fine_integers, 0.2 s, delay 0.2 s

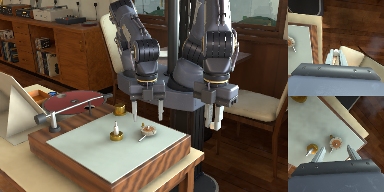R 438 258 151, -1 0 -100, -71 70 0, 72. L 425 493 197, 0 0 -100, -1 100 0, 17. Base. Camera 1108 873 593, -68 -64 -37, -68 74 -3
43820,25785,15097,12117,-28923,-9,7163,42531,49258,19651,141,-31384,12,1650,0,0,0

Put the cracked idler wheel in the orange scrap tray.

43741,25730,13037,12112,-28927,-12,7163,42520,49232,19656,142,-31393,1,0,6,0,0
